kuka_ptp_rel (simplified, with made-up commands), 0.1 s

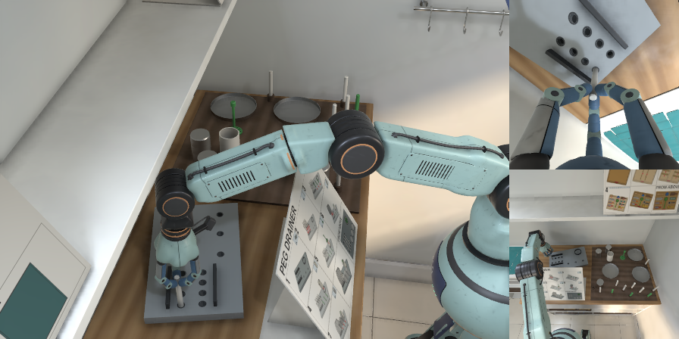R joints -18 58 46 -3 67 -95, 661 213 112, 8 1 -100, -40 92 -2, 5, tips 0 -12 145, 8 5 145, -9 5 145. Torso joints 310. Base. Camera 324 1054 1148, 15 -76 -64, -98 -17 -2

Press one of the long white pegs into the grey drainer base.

PTP_REL {A1 0.05, A2 -0.21, A3 -0.18, A4 0.02, A5 0.37, A6 -0.08}
GRIP(0.0)
SET_thumb({thumb_x 0.0, thumb_y -11.0, thumb_z 6.0})
SET_index({index_x 12.9, index_y 7.0, index_z 10.9})
SET_middle({middle_x -14.0, middle_y 7.0, middle_z 11.0})
